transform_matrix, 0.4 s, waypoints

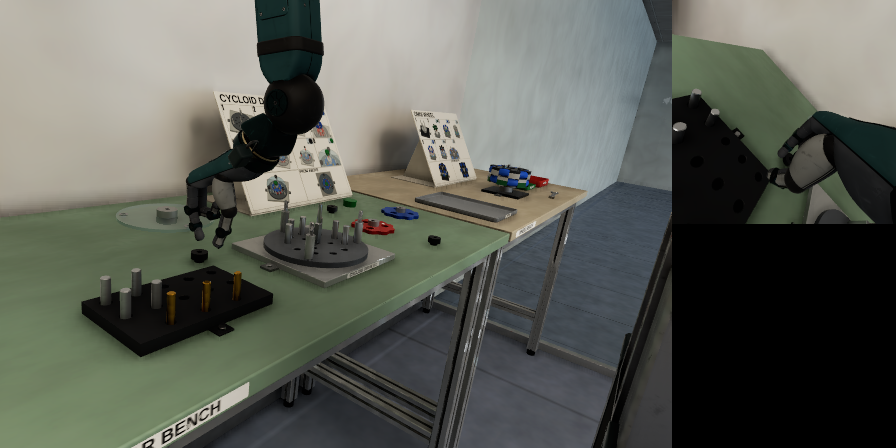R 489 50 74, 4 0 -100, 100 9 4, 10, tips 15 29 124, 15 65 125, 7 44 73. Base. Camera -18 490 297, 53 -81 -27, -81 -57 12
matrix: -0.090 0.995 0.036 0.489 0.996 0.090 -0.003 0.050 -0.007 0.036 -0.999 0.074; gripper: 0.010; thumb: 0.015 0.029 0.124; index: 0.015 0.065 0.125; middle: 0.007 0.044 0.073
base: 0.000 0.000 0.000

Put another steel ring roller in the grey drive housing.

matrix: -0.327 0.945 0.034 0.486 0.945 0.326 0.016 0.164 0.004 0.037 -0.999 0.063; index: 0.015 0.064 0.125; middle: 0.007 0.044 0.074
